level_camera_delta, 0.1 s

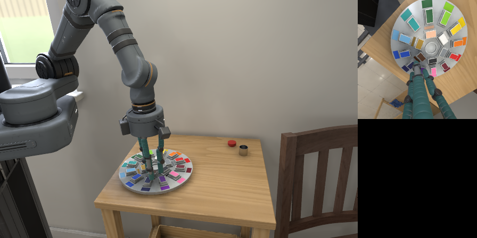R -96 444 625, 4 100 0, 16 0 99, 30. Base. Camera 500, -2 41 91, 100 4 0

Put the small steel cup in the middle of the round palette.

R540491520499490501513
